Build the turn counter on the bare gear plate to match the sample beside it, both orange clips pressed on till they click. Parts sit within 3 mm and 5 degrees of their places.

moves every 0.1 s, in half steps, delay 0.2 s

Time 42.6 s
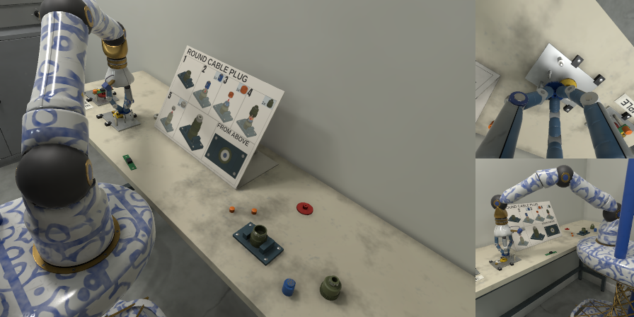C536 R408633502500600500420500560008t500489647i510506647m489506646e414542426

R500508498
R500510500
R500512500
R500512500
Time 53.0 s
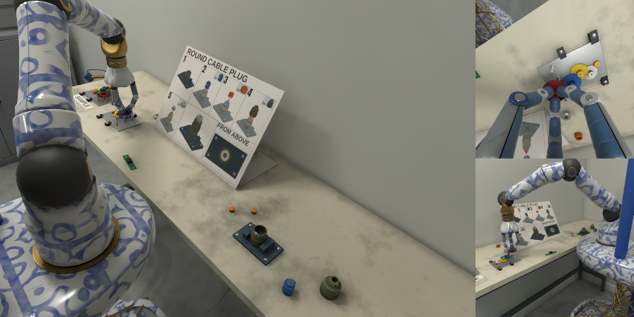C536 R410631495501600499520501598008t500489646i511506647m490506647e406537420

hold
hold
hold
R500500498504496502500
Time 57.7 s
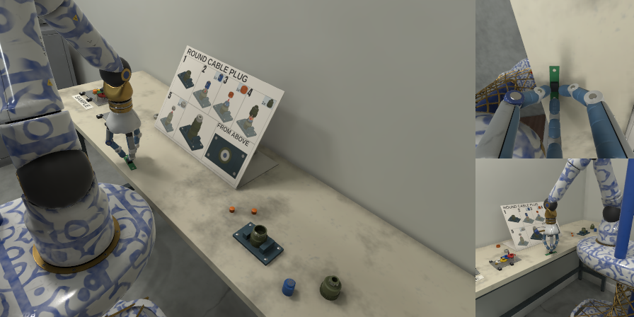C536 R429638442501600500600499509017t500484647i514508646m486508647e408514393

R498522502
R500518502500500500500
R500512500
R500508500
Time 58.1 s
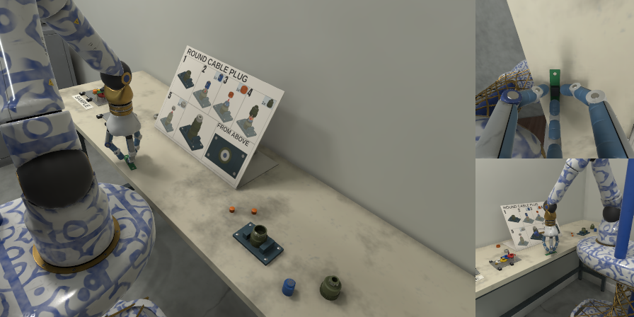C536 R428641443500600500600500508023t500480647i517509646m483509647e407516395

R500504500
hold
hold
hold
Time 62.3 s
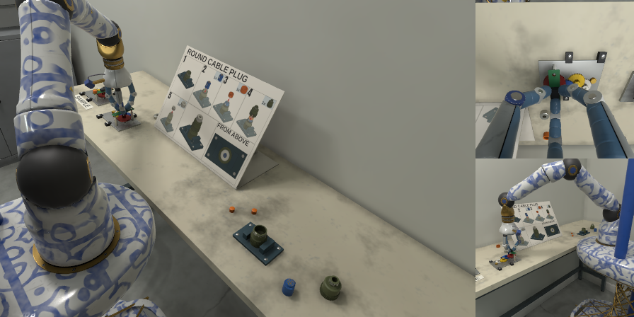C536 R410631496503600504474497597014t500485646i514507646m488508646e408535419

R500510500
R500510500m500499501
hold
hold
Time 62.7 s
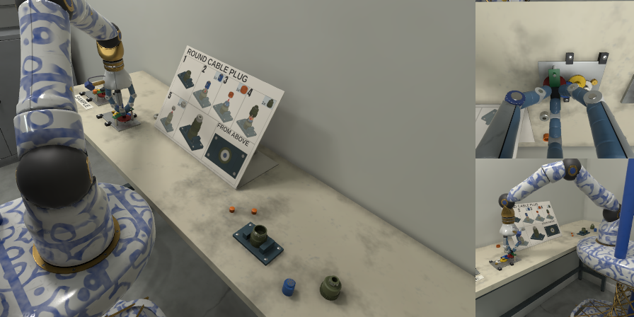C536 R410632496503600504475497597013t500485646i515507646m490506644e408535419

R500504500i495497498m498500502
R500500500
R500492500
R500486500i494496497
R500486500
R500490500
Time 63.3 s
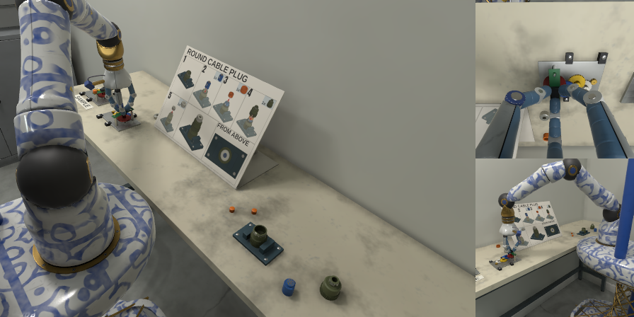C536 R410631496503600504475497597013t500485646i514508647m489507646e408535419

hold
hold
hold
R502502500496496500500i496496498
R504504500494494502500
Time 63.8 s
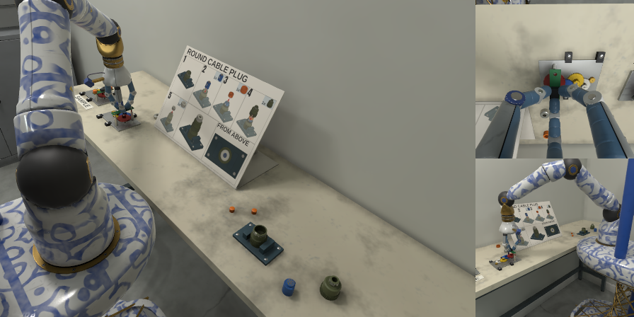C536 R410629496503600504475497597014t500485646i513508646m488507646e409534419

R502506502
R500506500
R500506500
R502508500
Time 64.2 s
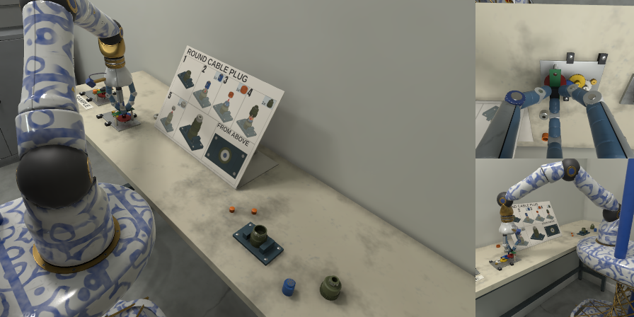C536 R410630496502600501472499596014t500485646i514508646m488507646e409535420

R502508500498500500500
R500508500m501500499
R500508500
R500506500
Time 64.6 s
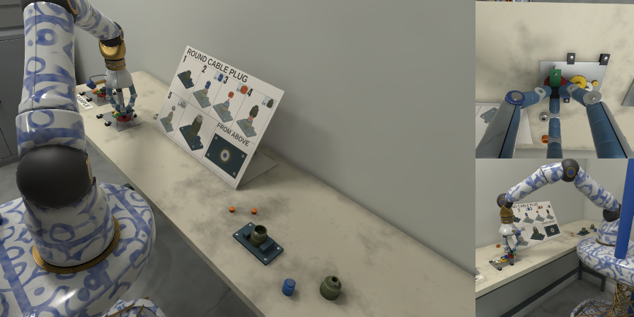C536 R410632496503600501472500596014t500485646i514508646m488507646e409536421

hold
hold
hold
Rt500502500i498498499
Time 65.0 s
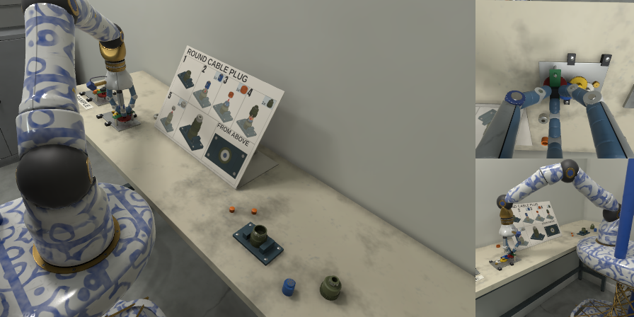C536 R410633496503600500472500596014t500485646i514508646m488507646e409537421

Rt500499500i499500500m500499500
Ri501500500m499501500
Rt500498500i502501500m498501500
Rt500498500i502501500m497502500
Rt500498500i502501500
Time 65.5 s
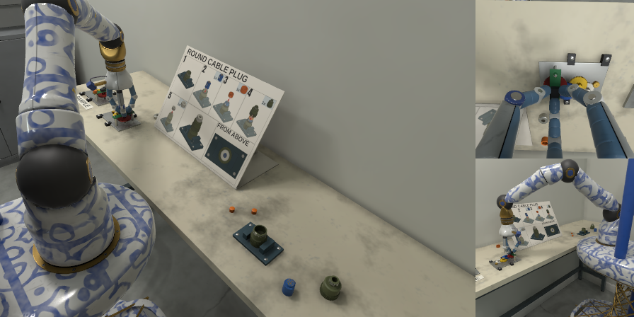C536 R410633496503600501472500596015t500484647i514508647m488507646e409537421

hold
Rt500499500m498501501
R500500498
R498498496
R496490496m498501501
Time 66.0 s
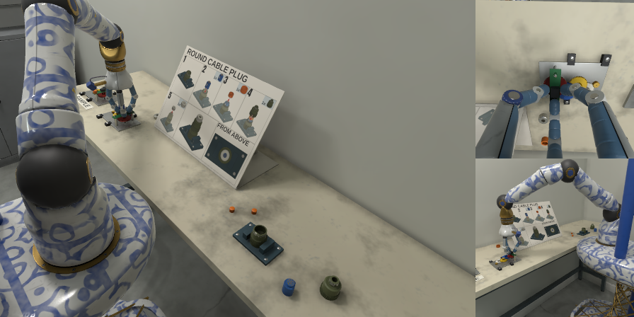C536 R410633496503600501472500596020t500481647i516510647m485508646e409537421

R498478498m499501500
R512466491
R535460474
R560462451500498500500
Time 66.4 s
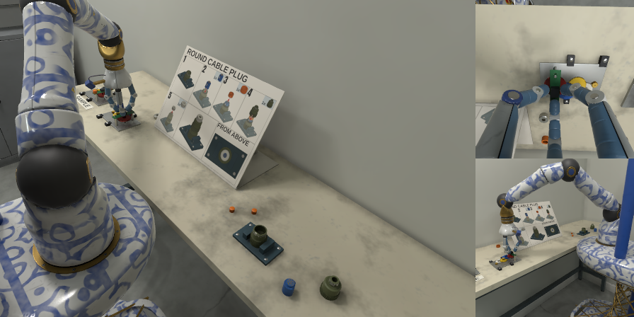C536 R409631495503600501472500596022t500481647i517510647m484509647e409536420

R583468432
R596478418e539442444
R604486411498498502500e541448444
R604492409
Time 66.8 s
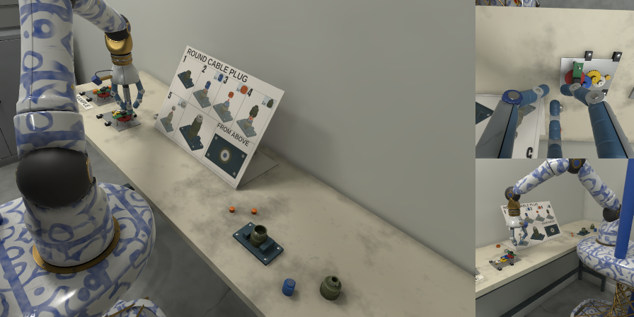C536 R421623486502600501471499596022t500481647i517510647m484509646e415526412

R604496411
R604498411
R606500409
R604504411498498500500
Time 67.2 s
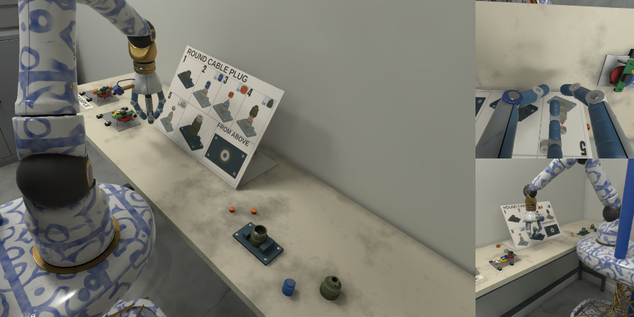C536 R442622468501600501470499595022t500481647i517510647m484510646e424515401

R602506411
R604508409
R604508411e531492477
R604510411498498500500e533496485
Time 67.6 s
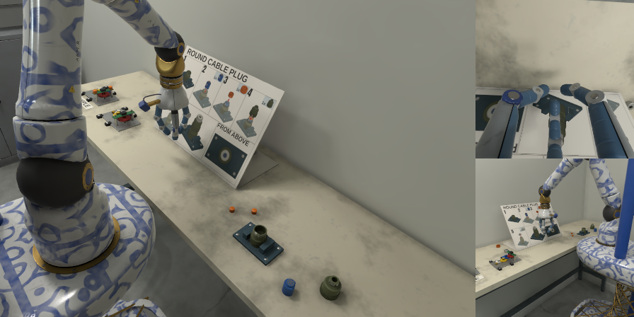C536 R464622449501600501470499595022t500481647i517510647m484510646e433510392

R602512413e537500490
R602516413e542504496
R602518413e548508500
R602522413500498500500e554514504
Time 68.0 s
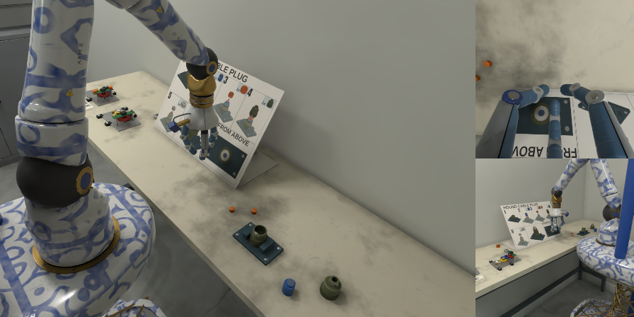C536 R486624431500600501469500595022t500481647i517510647m484510646e441509388

R602526413
R596530418
R585536426
R565538445498498500500
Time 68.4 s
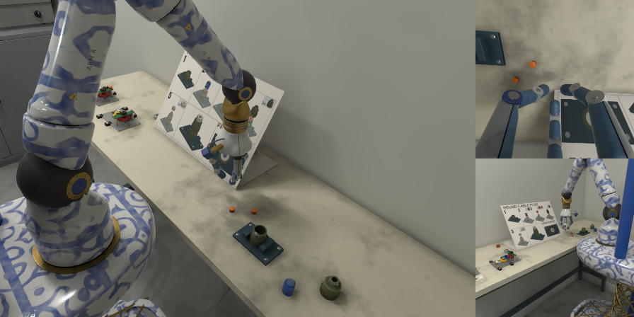C536 R508629412500600501468499595022t500481647i517510647m484510646e452512388

R540536466
R517524487
hold
hold
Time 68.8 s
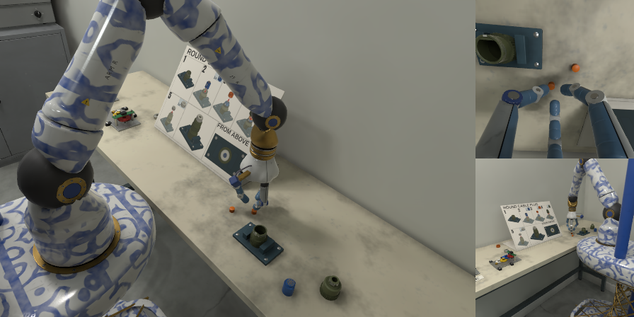C536 R522638400499600500467500594022t500481647i517510647m484510646e466518389

R500500500
hold
R500504500
R500512498
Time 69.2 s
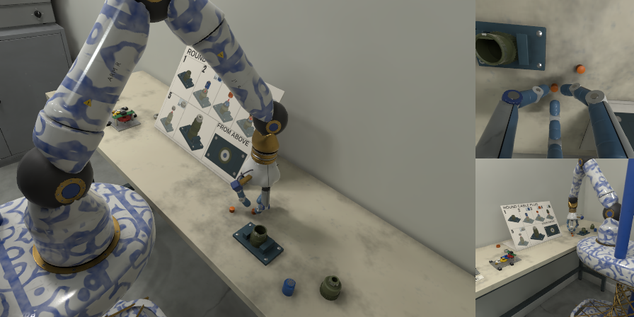C536 R523638400500600500467500594022t500481647i517510647m484510646e466518390

R500520498
R500520500
R500516500
R500512500
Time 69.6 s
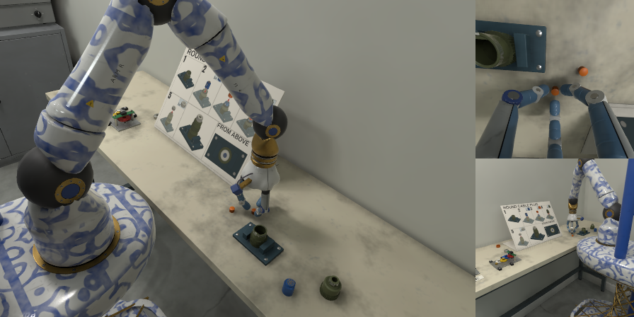C536 R523642399500600500467500594022t500481647i517510647m484510646e468520390

R500508500
hold
Rt500499500
hold
hold
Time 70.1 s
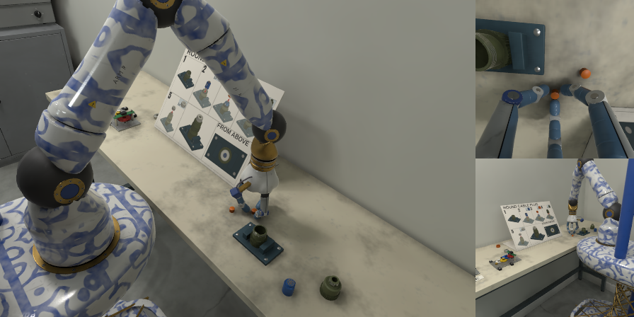C536 R523643399500600500467500594022t500481646i516509646m484509646e469520391

Rt500505500i496498500m504498500
hold
Rt500505500i496498500
Rt500505500i496498500m504498500
Rt500505500i496498500m504498500
Rt500501500i500499500m500499500
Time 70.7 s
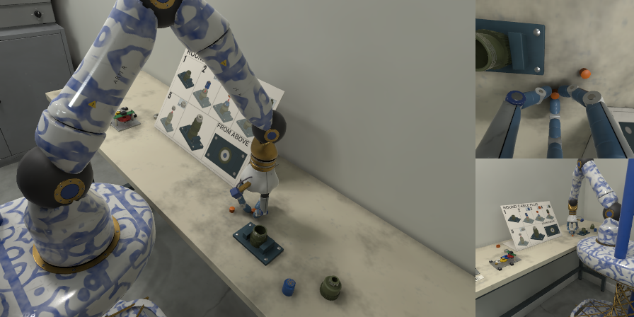C536 R523643399500600500467500594013t500486647i513508647m487508646e469520391

Rt500503498i496497497m504498497
hold
R500496502i496498498m504498498
R498482504
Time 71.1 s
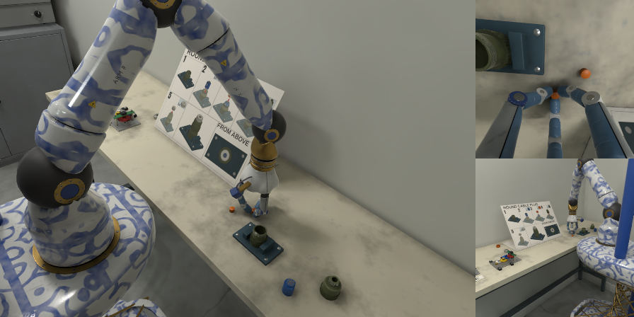C536 R523643399500600500467500594011t500487647i512507646m488507646e469520391

R483470515
R462464534
R439462557
R421464574e430474509
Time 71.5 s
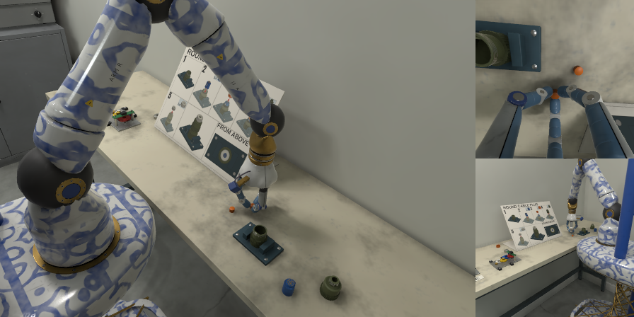C536 R519638403500600500467500594011t500488646i512507646m488507646e464517390

R408468586
R404472592500500500500
R404474590
R404476590
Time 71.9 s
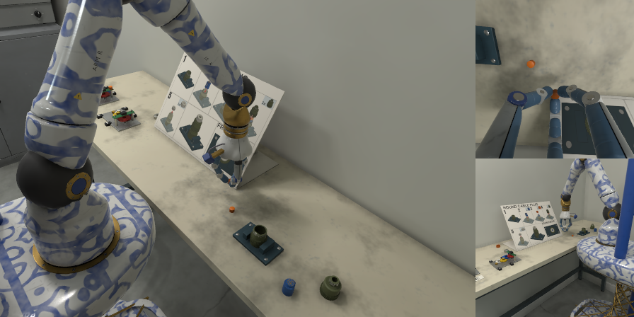C536 R501631420501600500467500594011t500488646i512507646m488507646e449512391

R404478592
R404482592
R406484592e457506522
R404484592e457510526
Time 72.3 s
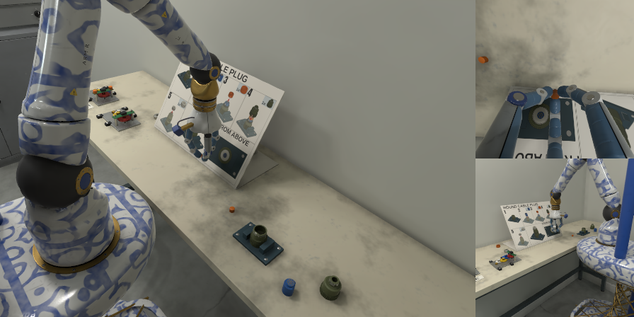C536 R481627439501600500467501594011t500488646i512507646m488507646e439511393

R404484592e459514528
R404488592
R404490594
R404494592
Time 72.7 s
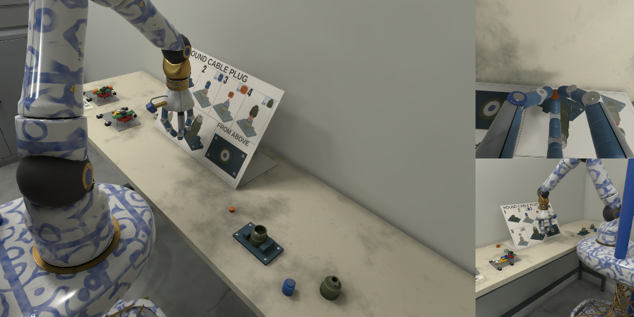C536 R463624456501600500467501594011t500488646i512507646m488507646e432513397

R406496592
R404498594
R404502594
R404508592e455556556
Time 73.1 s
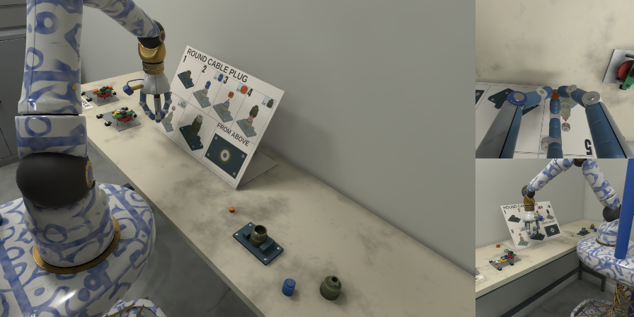C536 R442622475500600499467501594011t500488646i512507646m488507646e424519406

R408516588
R416524580502500500500
R439526561
R464528538
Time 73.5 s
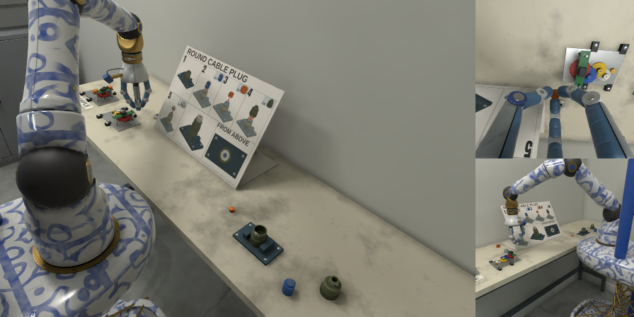C536 R422625494501600499467501594011t500488646i512507646m488507646e415530417

R485522517
R498510506
hold
hold
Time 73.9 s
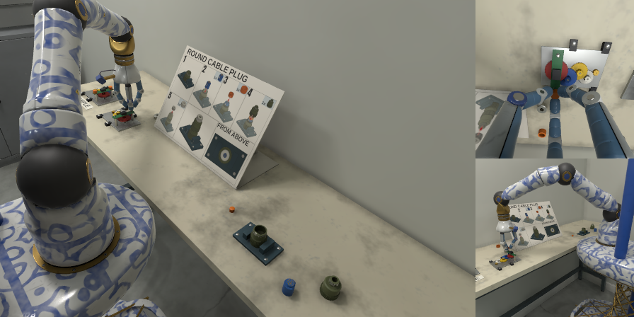C536 R415630501500600500467501594011t500488646i512507646m488507646e412540424

hold
hold
hold
R502498500
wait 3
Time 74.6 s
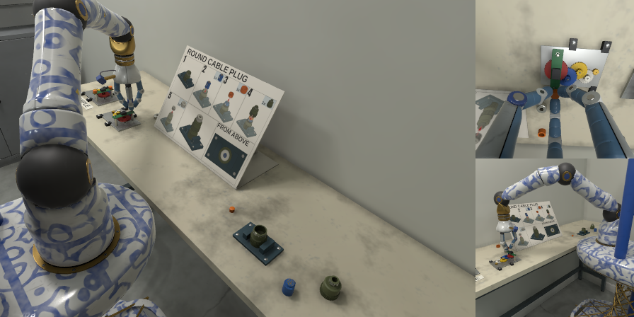C536 R415629501500600500467500594011t500488646i512507646m488507646e412540424

R500504498
R500506498
R500508498
R500508498
R500508500
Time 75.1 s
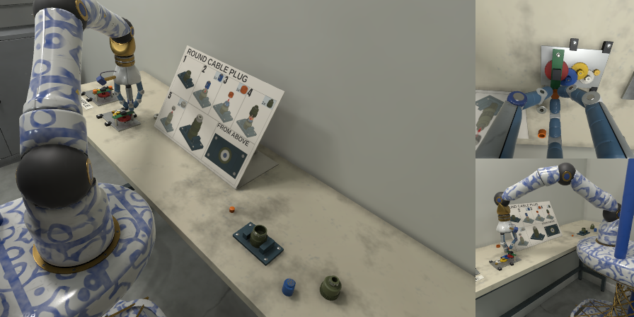C536 R415630501500600500467500594011t500488646i512507646m488507646e412540424

R500506500
R500506500
R500506500
R500504500
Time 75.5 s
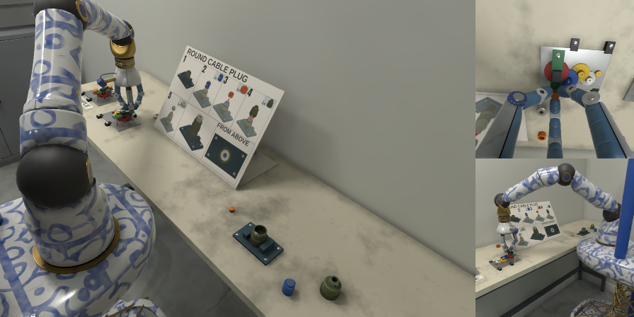C536 R415632501500600500467500594011t500488646i512507646m488507646e412540424

hold
hold
Rt500502499i497499499m502498499
Rt500501500i499500500m501499500
Rt500499500i501500500m499500500
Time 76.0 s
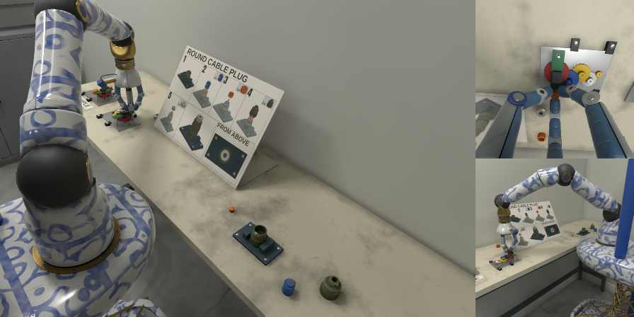C536 R415633501500600500467500594011t500488646i512507646m488507646e412541425

Rt500499500i501500500m499501500
Rt500498500i502501500m498501500
Rt500497500i502501500m498502500
Rm498501500
Rt500498500m499500500
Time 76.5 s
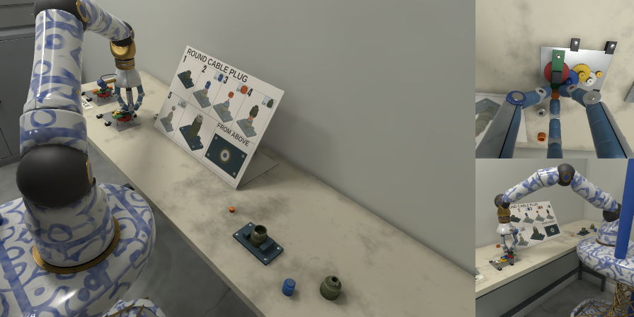C536 R415633501500600500467500594015t500486647i513508647m486508646e412541425

R500498500t500498500
R500484500i501500500
R504468496
R521460477
R542460454
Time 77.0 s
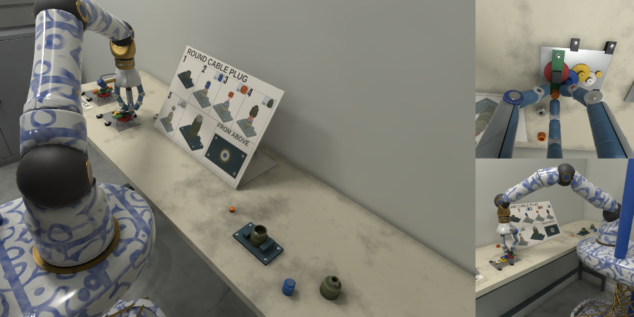C536 R415632501500600500467500594019t500482647i515509647m485509646e412540424

R565466427
R582474410e529430439
R591484398e531434435
R593490396e535442438
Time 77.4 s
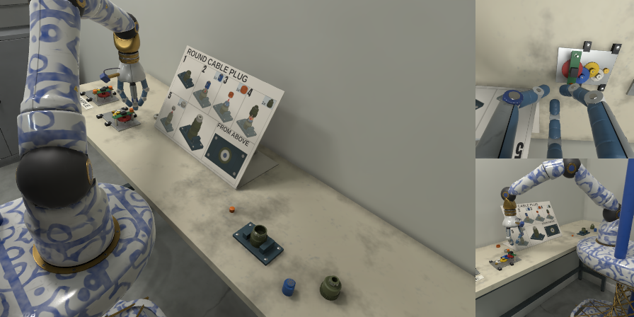C536 R423624492500600501467499594019t500482647i515509647m485509646e416530417

R595496394e539450440
R595500394e539458444
R595502396e536466448
R597504396e536472450
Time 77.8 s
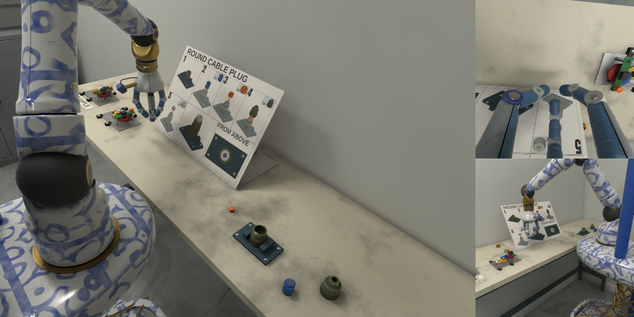C536 R443622471500600501467499594019t500482647i515509647m485509646e423517403

R595508396498500500500e536478454
R595510396e536482460
R595510396e534486465
R595514396
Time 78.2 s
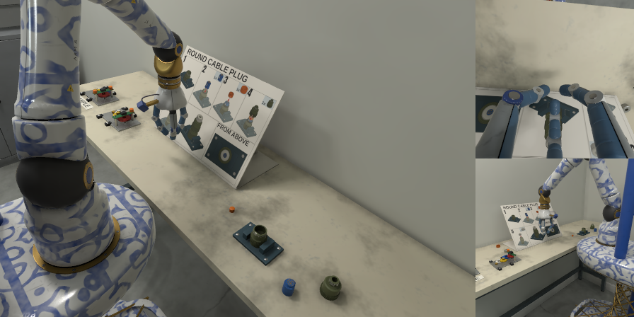C536 R462623449500600501467499594019t500482647i515509647m485509646e431511392

R593516398
R593520398
R593524400
R593528400
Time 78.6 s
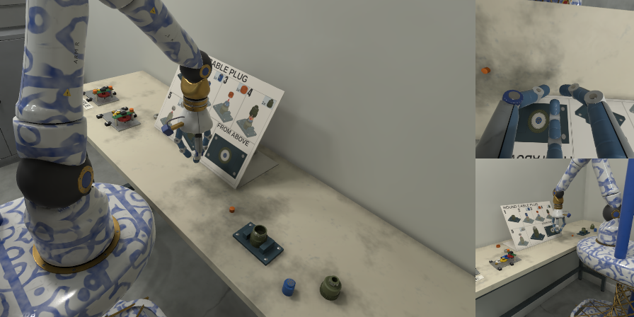C536 R482626428500600501467499594019t500482647i515509647m485509646e439508386

R584534410
R574538421
R551538446
R527532471e529518517
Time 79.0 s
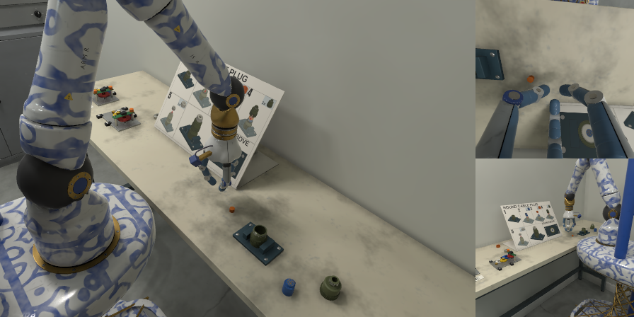C536 R501632407500600501467499594019t500482647i515509647m485509646e450510385

R508518490
R502506498
hold
hold
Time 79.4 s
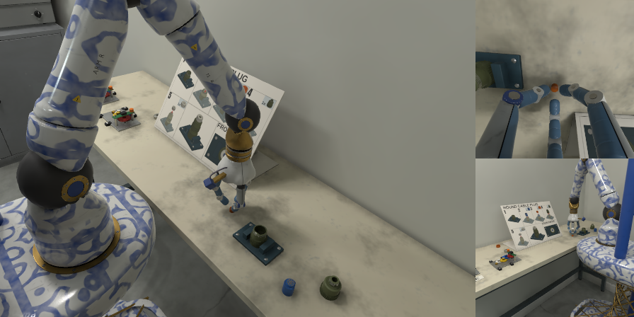C536 R508638400500600500467500594019t500482647i515509647m485509646e457513388

hold
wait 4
R498508502t500498500i502501500m498501500
R500518500
R500522500t500499500
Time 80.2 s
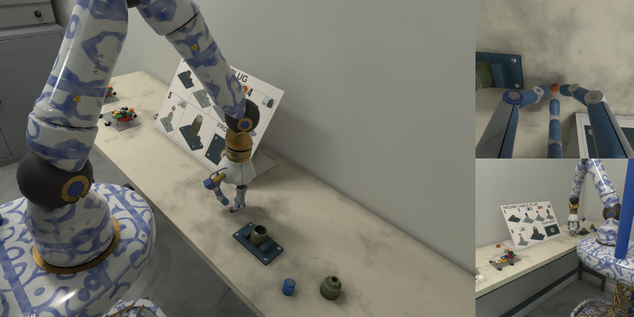C536 R508638400500600500467500594019t500482647i515509647m485509646e457513388

R500518500
R500514500
R500510500
hold
